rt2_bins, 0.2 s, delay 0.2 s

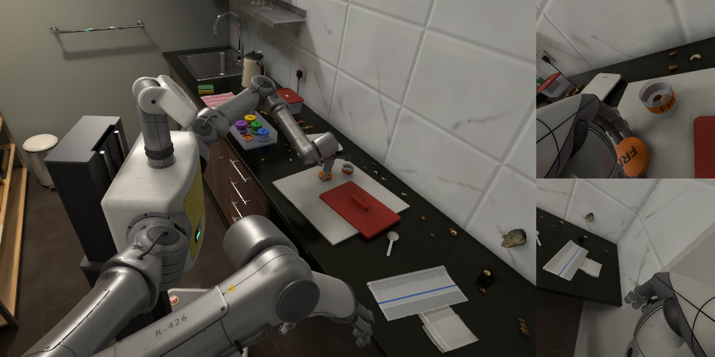R 402 -380 316, 0 0 -100, 100 0 0, 104, tips 9 -10 133, 25 112 135, 6 113 135, -11 113 131. L 566 434 24, 1 1 -100, -26 -97 -1, 50, tips 13 -15 134, 26 -80 135, 7 -82 135, -11 -44 65. Base. Camera 291 -676 855, 3 79 -61, 100 0 4

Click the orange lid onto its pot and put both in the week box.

0 128 128 128 128 128 128 0 128 128 128 128 128 128 128 128 128 128 128 128 138 130 155 115 132 128 169 128 128 128 128 128 128 128 128 128 128 128 127 128 128 128
